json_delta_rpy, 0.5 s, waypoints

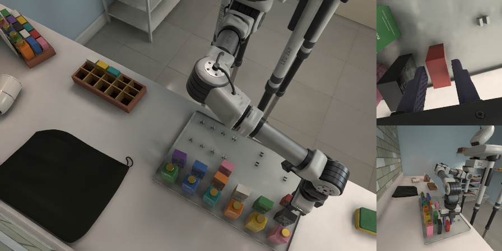R 553 470 59, 0 0 -100, -99 -14 0, 33. Base. Camera 940 339 901, -37 -28 -89, -67 74 5

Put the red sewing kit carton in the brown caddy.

{"arm": {"position": {"x": -0.1, "y": -0.1, "z": 0.3}, "grip": 0.00}, "base": {"forward": 0.0, "left": -0.2, "turn_left": 0.0}}
